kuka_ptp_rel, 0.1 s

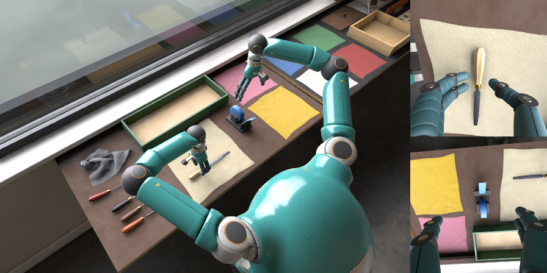R joints 132 77 -85 89 -70 99 131, 543 -274 250, 0 0 -100, 0 100 0, 126, tips 0 -75 146, 12 74 147, -12 74 147. L joints 121 54 -93 109 -83 73 81, 465 74 52, -1 -1 -100, 100 2 -1, 35, tips 0 27 145, 12 -26 146, -12 -26 147. Torso joints 370. Base. Camera -69 425 1119, 49 -35 -80, -61 -79 -2

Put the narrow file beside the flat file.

L: PTP_REL {A1 0.09, A2 2.65, A3 0.42, A4 0.46, A5 0.73, A6 0.76, A7 -2.17}
L: GRIP(35.1)
